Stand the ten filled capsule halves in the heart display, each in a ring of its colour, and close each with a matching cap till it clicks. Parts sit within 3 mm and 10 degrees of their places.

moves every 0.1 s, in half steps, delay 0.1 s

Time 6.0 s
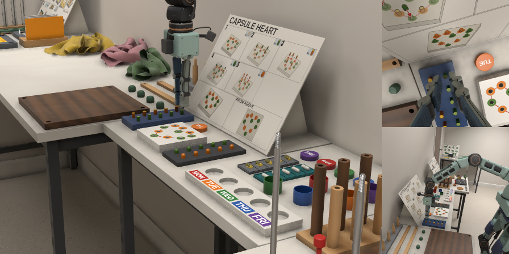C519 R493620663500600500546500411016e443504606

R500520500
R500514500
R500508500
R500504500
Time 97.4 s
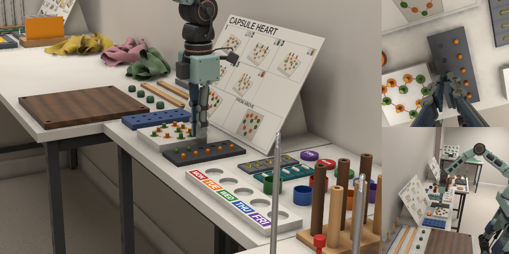C519 R504620603500600501546500411009e449489570

R455496577
R460502567e490498538
R467504555
R478504534
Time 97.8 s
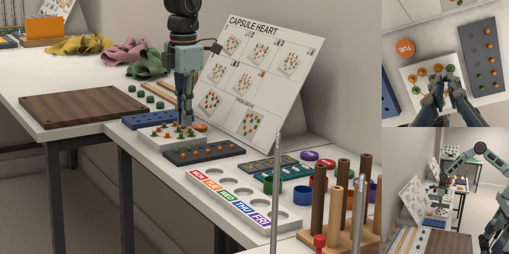C519 R495619619500600500546500411009e445486580

R490502515
R498502506
hold
hold
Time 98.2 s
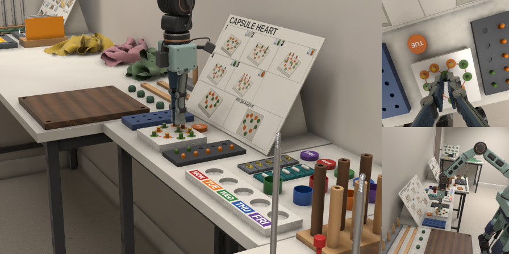C519 R492619623500600500546500411009e445486583

hold
hold
R500504497
R500508497
R501510498
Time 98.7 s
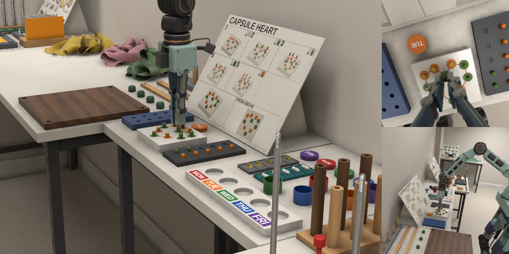C519 R492620623500600500546500411009e445487583

R502508501
hold
R500502500
hold
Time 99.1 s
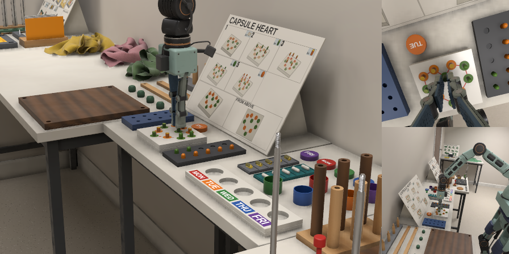C519 R492621623500600500546500411009e445488583

hold
hold
R500506500
R498512499
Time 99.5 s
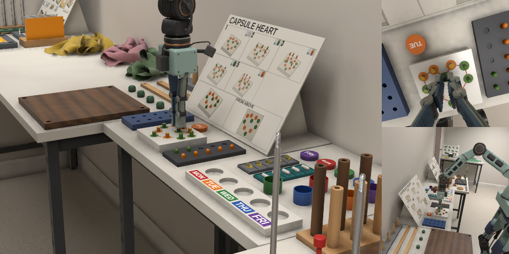C519 R492622623500600500546500411009e446488583

R497516500
R499514502
R498516499
R498518499
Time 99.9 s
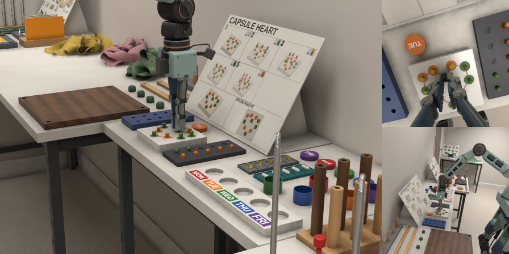C519 R492623623501600500546500411009e446489584

hold
hold
R498510499
R498504499
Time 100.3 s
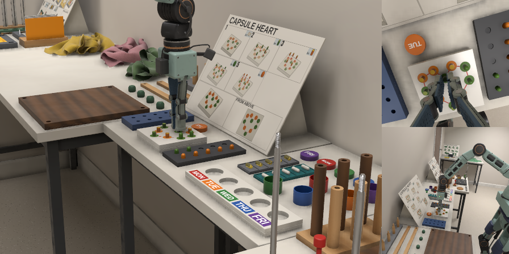C519 R492623623501600500546500411009e446489584

R498502499
R498500499499500502510
R500500500500500500506
R500500500500500500500
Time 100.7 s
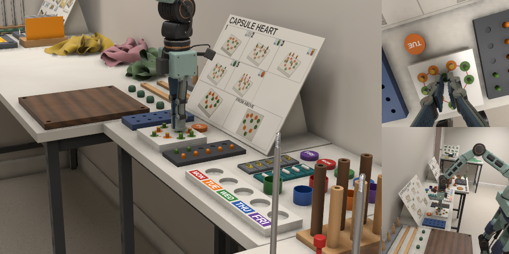C519 R492623623500600500546500411013e446489583

hold
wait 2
R500494500
R500488500
R501482498
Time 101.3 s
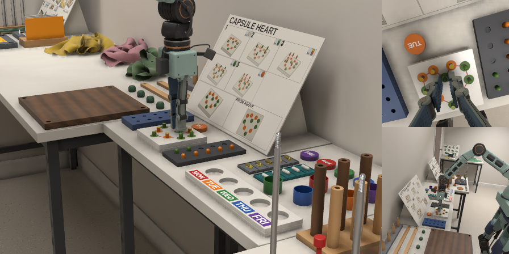C519 R492623623500600500546500411016e446489583

R502478494
R505482478
R508490461
R515496443
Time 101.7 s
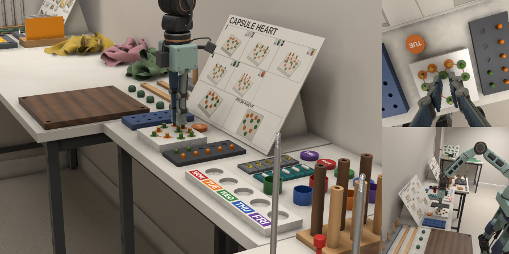C519 R492619621500600500546500411016e445486581

R519498431
R519502428
R517504430
R513506441
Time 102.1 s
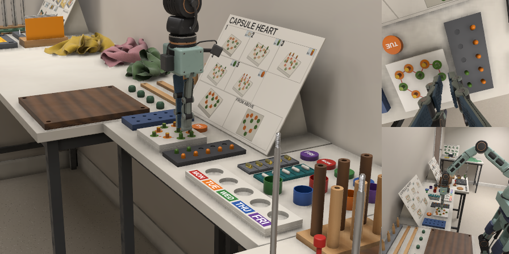C519 R496618607500600500546500411016e445484573

R511508457
R505508474
R504506488
hold
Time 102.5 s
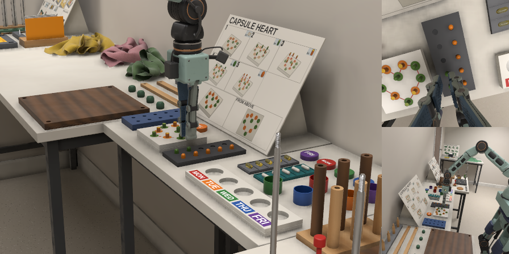C519 R498620598500600501546500411016e446485567

hold
hold
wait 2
R498508499
R498518499e508512496
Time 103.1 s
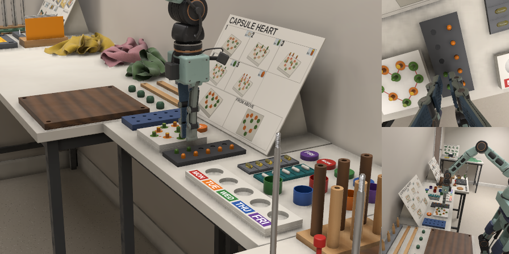C519 R498620597500600500546500411016e447485567

R498524499e511518496
R500526500
R502520501
R502514501
